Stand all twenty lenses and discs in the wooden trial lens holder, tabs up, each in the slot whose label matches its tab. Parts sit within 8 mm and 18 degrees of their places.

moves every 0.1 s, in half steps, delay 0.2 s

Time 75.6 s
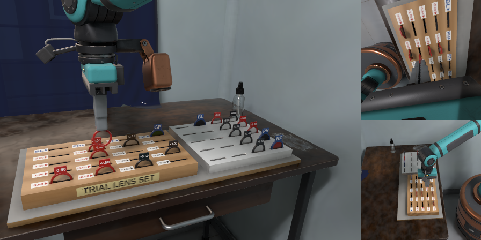C521 R465553376500600500459500591002

hold
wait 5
R504498499
hold
hold
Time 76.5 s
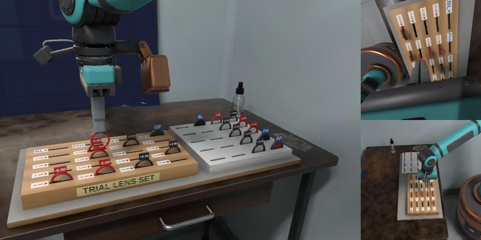C521 R465554375500600500459500591002

hold
R503516500
R503536500
R502550499
R502552499
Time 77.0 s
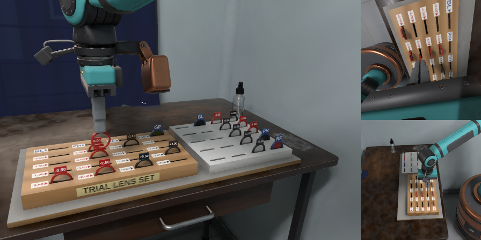C521 R465554375500600500459500591002

R502546499
R502540499
R502532499
R502524499
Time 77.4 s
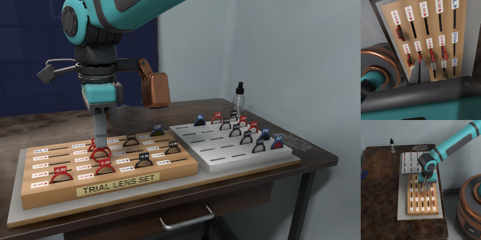C521 R465564375500600500459500591002

R502516499
hold
hold
hold
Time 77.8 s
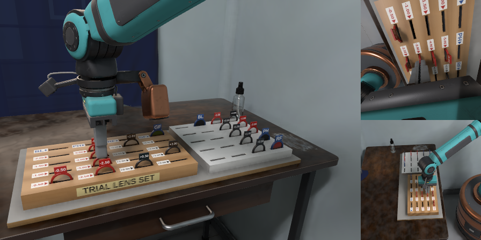C521 R465568375500600500459500591002

R503500500500500500520
hold
hold
hold
R502490499
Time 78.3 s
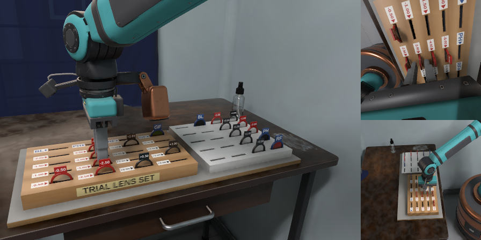C521 R465568375500600500459500591022

R502476499
R511462507
R523450523
R542452548
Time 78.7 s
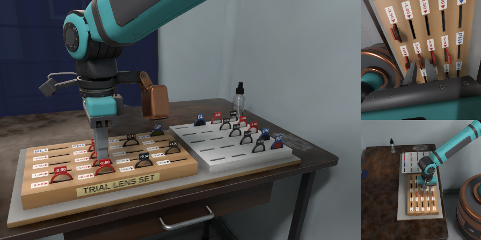C521 R465567375500600500459500591022

R563464575
R581480594
R588490604
R590494607
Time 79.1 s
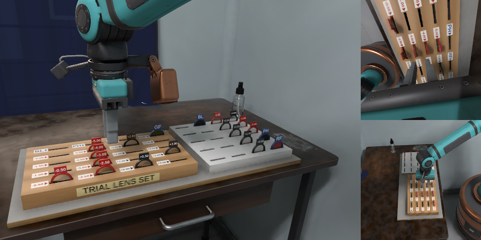C521 R471560382500600500459500591022

R590496607
R590498607
R590498607
R592498609
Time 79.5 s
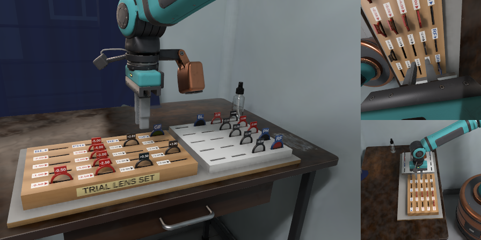C521 R485559399499600499459500591022

R593498607
R592500609
R590500607
R583502600
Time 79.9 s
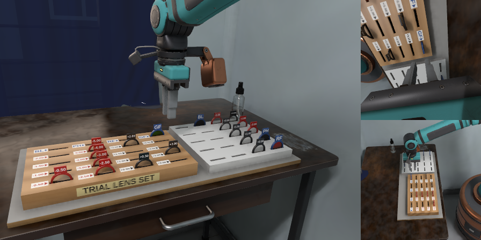C521 R500559417499600499459500591022

R574506589
R561512572
R547516554
R533516536
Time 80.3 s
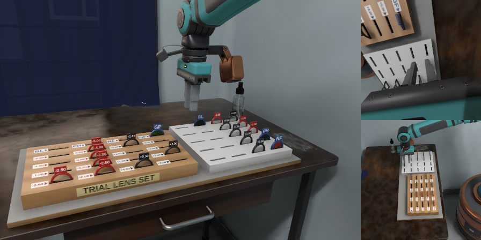C521 R513559434499600499459500591022

R518514519
R509508508
hold
hold
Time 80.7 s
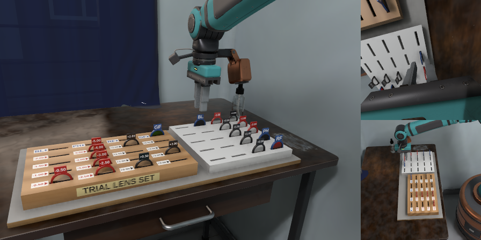C521 R520562442500600500459500591022

hold
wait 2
R498498497
hold
hold
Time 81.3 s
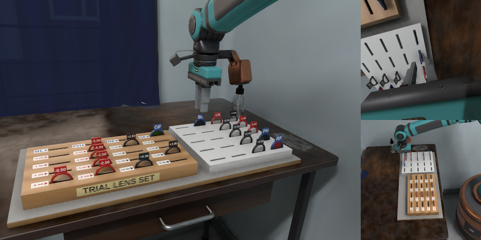C521 R520563442500600500459500591022

hold
hold
R499518498
R499536498
R499540498
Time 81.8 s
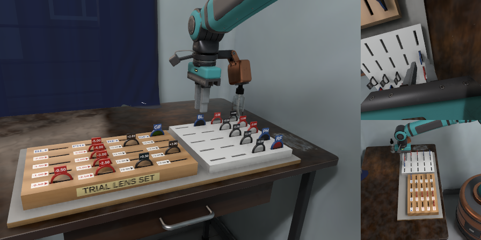C521 R520564442500600500459500591022

R500528500500500500478
hold
R502502499
R500498497
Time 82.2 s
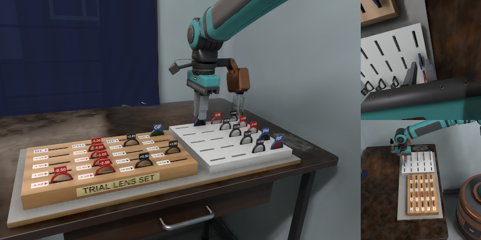C521 R520569442500600500459500591010

hold
hold
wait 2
R502484499
R500468497
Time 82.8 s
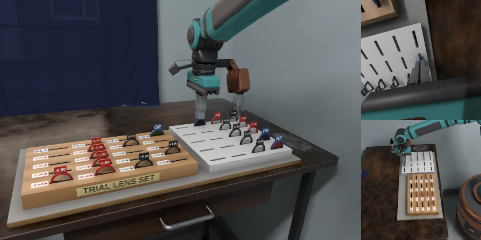C521 R520569442500600500459500591002

R498444497
R491426492
R467418480
R441422463
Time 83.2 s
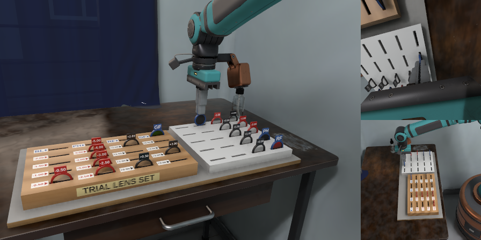C521 R519562442500600500459500591002

R414440445
R399462434
R391480430
R388490430
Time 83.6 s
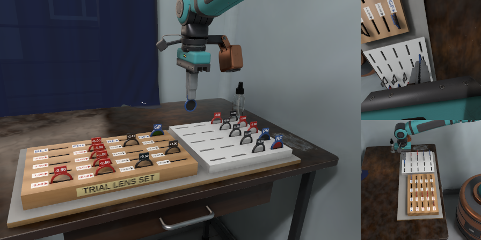C521 R510552436500600500459500591002

R386496429
R386498429
R386498429
R386498429
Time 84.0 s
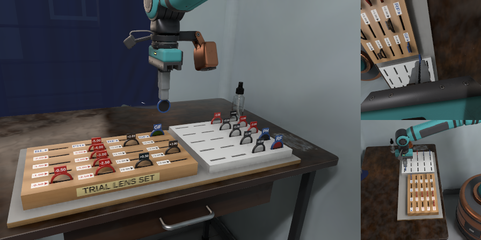C521 R489551423501600500459500591002

R386498429
R386498429
R389498429
R389498429
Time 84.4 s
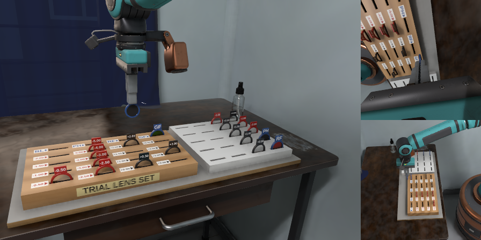C521 R470551412501600500459500591002

R389500429
R392500432
R401502438
R416502447
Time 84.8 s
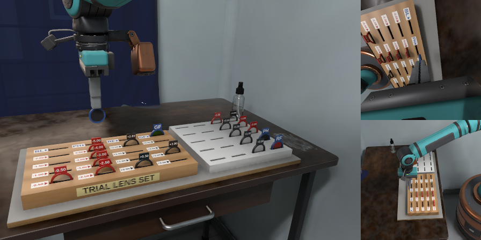C521 R453551401501600500459500591002

R434506457
R450508468
R468508479
hold
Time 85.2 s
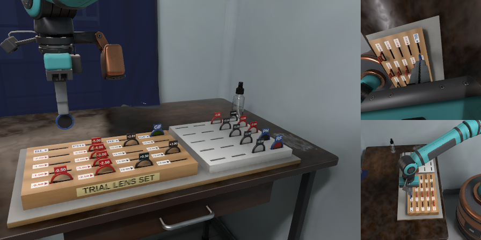C521 R439552393500600500459500591002

R496500495
hold
R502498499
R502498499
hold
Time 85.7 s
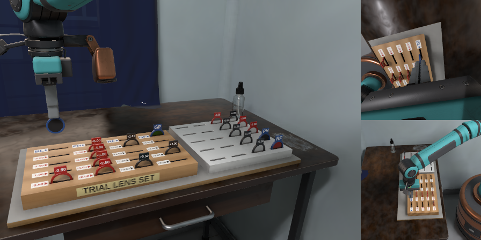C521 R436553391500600500459500591002

hold
hold
hold
R506496501
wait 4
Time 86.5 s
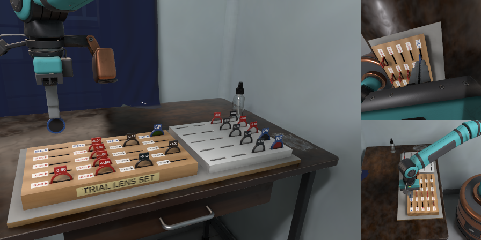C521 R436553391500600500459500591002

R502518499
R502538499
R502552499
R502550499
R502544499
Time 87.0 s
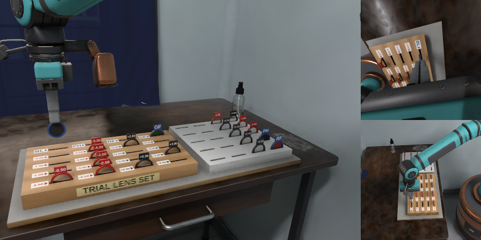C521 R436557391500600500459500591002

R502540499
R503534498
R504526499
R503514500
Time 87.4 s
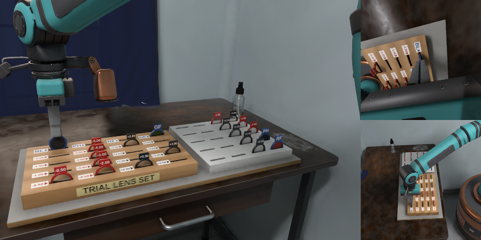C521 R436565391500600500459500591002

hold
R502500499
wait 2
R502500499500500500520
hold
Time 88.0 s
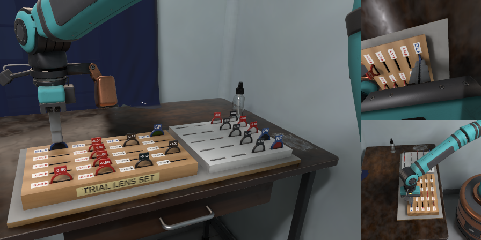C521 R436568391500600500459500591002

hold
hold
R504488499
R503476500
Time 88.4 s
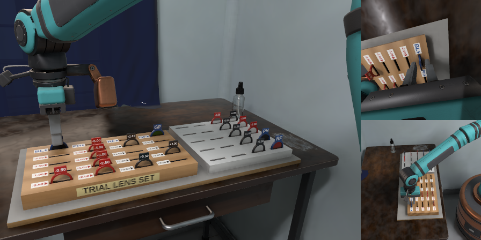C521 R436568391500600500459500591022

R513462500
R531450501
R564452504
R597462508
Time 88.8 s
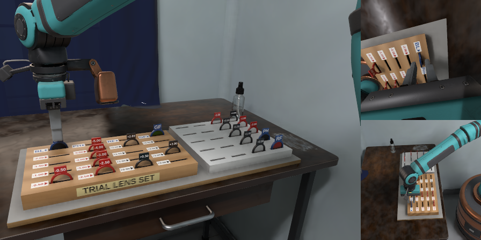C521 R438564391500600500459500591022

R620478511
R633490511
R635494512
R635496512
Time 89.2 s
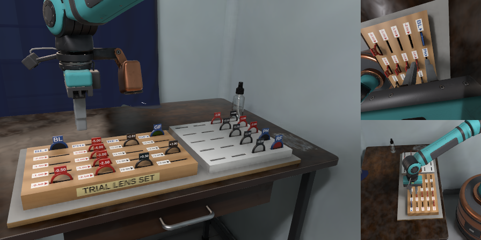C521 R453559393500600500459500591022

R637496513
R638498512
R638498512502500499500
R638498512
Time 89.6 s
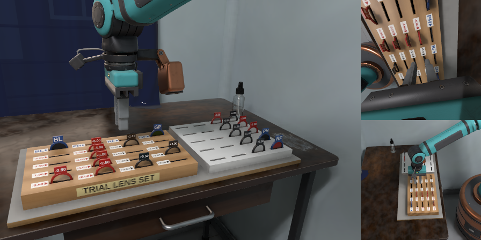C521 R475559395499600500459500591022

R638498512
R637496513
R637496513
R637498513
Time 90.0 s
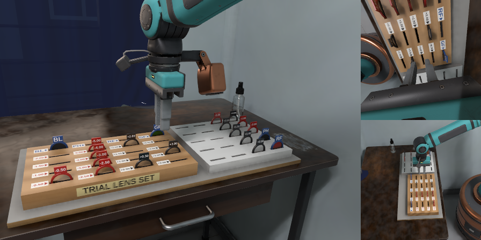C521 R497559397499600500459500591022

R638498512
R637498510
R635498512
R635500512
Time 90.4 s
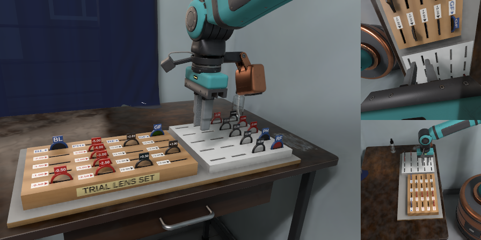C521 R523559399499600500459500591022

R628502512
R614506510
R593510509
R571516506
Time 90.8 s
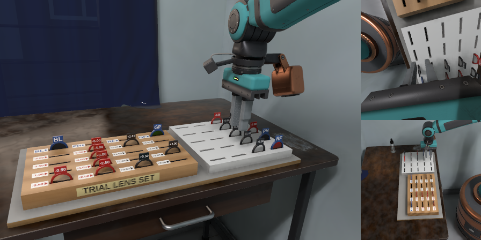C521 R542559401499600500459500591022

R548516503
R527514502
hold
hold
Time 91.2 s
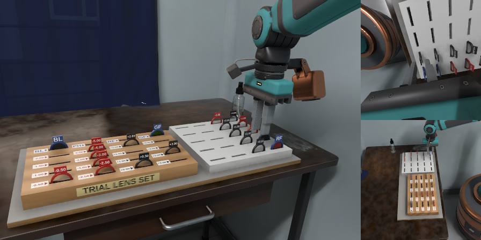C521 R553562402499600500459500591022

R502500499
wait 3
R499498498
R498498497
hold
hold
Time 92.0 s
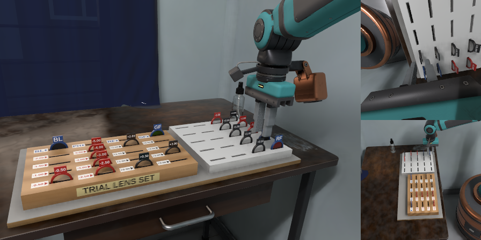C521 R554563403500600500459500591022

hold
R499520498
R499538498
R499542498
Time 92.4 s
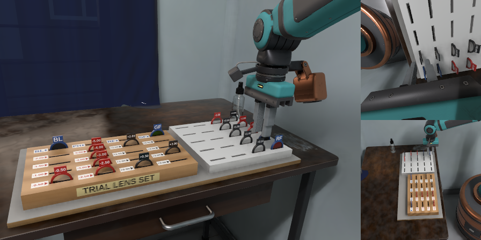C521 R554564402500600500459500591022

R500528497500500500478
hold
R500500497
hold
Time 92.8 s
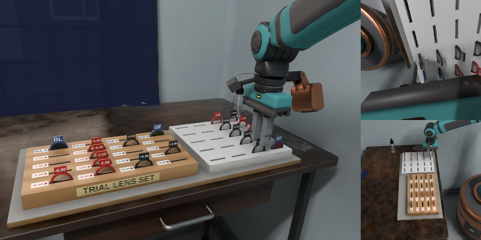C521 R553569402500600500459500591003

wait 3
R502486499
R500470497
R498446497
R491428495
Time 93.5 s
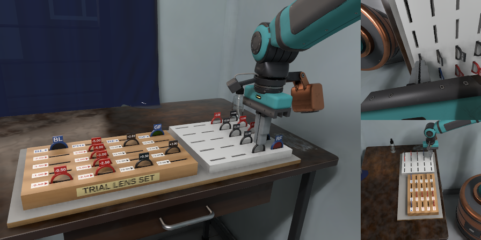C521 R554569402500600500459500591002

R466420486
R438422475
R408440463
R392462455
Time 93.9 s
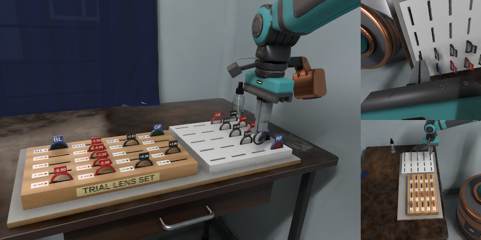C521 R552559402500600500459500591002

R382482452
R381492451
R381498451
R382500452
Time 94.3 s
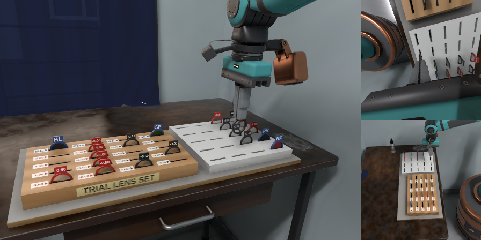C521 R533551394501600500459500591002

R393502456
R407504461
R426508469
R444510477
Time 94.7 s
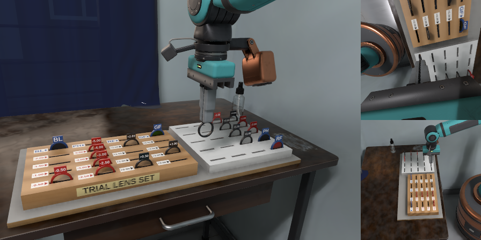C521 R516551388501600500459500591002

R466510486
R483506491
R494502495
hold
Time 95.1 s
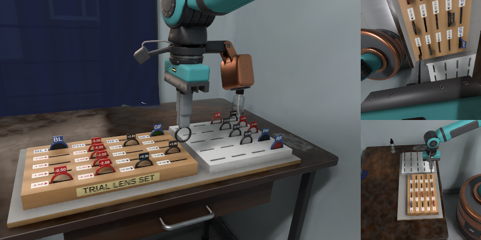C521 R506553384500600500459500591002

hold
hold
R502520499
R500540497
R500552497
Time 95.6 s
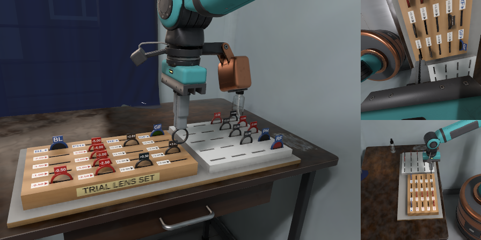C521 R505553383500600500459500591002

R500552500
R502546499
R502540499
R502532499
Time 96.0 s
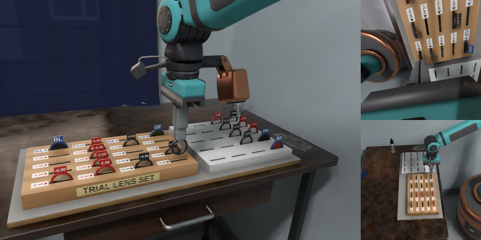C521 R504561383500600500459500591002

R502526499
R502516499
hold
hold
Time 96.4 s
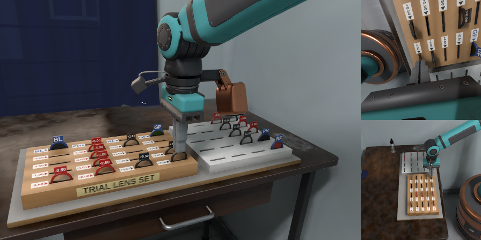C521 R505567383500600500459500591002

hold
R500502497500500500520
hold
hold
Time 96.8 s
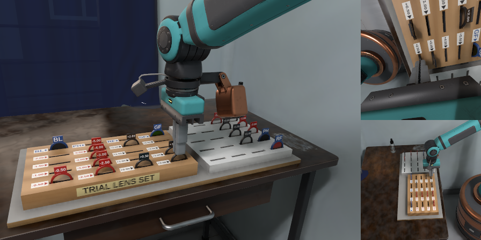C521 R505568383500600500459500591002

R502496499
R502488499
R500476500
R511462507
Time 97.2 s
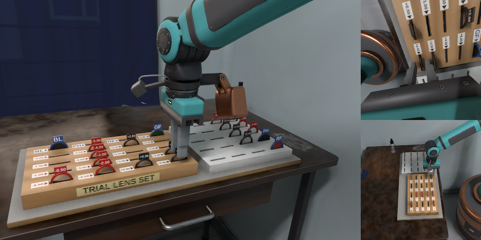C521 R505568383500600500459500591022

R529450518
R557452537
R584466556
R604482572
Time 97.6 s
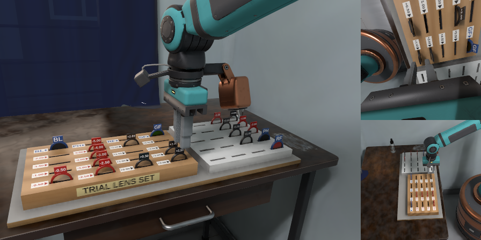C521 R507562385500600500459500591022

R616492577
R620498579
R621500581
R613502577
